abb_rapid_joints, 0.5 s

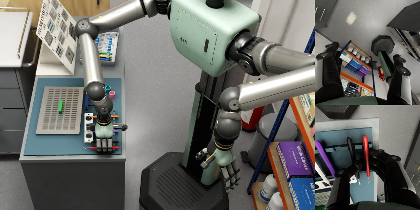R joints 69 30 -97 93 -65 -20 97, 500 -107 36, 8 9 -99, 62 78 12, 8, tips 0 -14 145, 23 12 147, 0 12 147, -23 11 147. L joints -19 123 19 121 -70 25 -133, 422 399 350, 0 0 -100, 0 -100 0, 126, tips 0 76 145, 23 -74 147, 0 -74 147, -23 -74 147. Torso joints 915. Base. Camera 1143 795 1487, -50 -47 -73, -74 67 6
T_ROB_R: MoveAbsJ [68.9,30.1,-97.5,92.6,-65.1,-20.1,96.9], vmax, fine, tool0;
T_ROB_R: g_MoveTo 8.3;
T_ROB_R: Set_thumb [0.0,-14.2,145.2];
T_ROB_R: Set_index [23.0,11.8,146.9];
T_ROB_R: Set_middle [0.0,11.9,146.7];
T_ROB_R: Set_ring [-23.0,11.2,147.0];
T_ROB_L: MoveAbsJ [-19.0,123.2,19.3,121.1,-70.2,24.8,-133.3], vmax, fine, tool0;
T_ROB_L: g_MoveTo 126.1;
T_ROB_L: Set_thumb [0.0,75.7,144.9];
T_ROB_L: Set_index [23.0,-74.1,146.5];
T_ROB_L: Set_middle [0.0,-74.1,146.5];
T_ROB_L: Set_ring [-23.0,-74.1,146.5];
Set_torso [915.1];
Set_base [0.0,0.0,0.0];

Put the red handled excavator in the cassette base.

T_ROB_R: MoveAbsJ [69.8,30.7,-96.8,94.3,-66.6,-19.9,98.2], vmax, fine, tool0;
T_ROB_R: g_MoveTo 0.0;
T_ROB_R: Set_thumb [0.0,-3.0,140.0];
T_ROB_R: Set_index [23.0,6.6,144.9];
T_ROB_R: Set_middle [0.0,5.9,144.5];
T_ROB_R: Set_ring [-23.0,6.1,144.9];
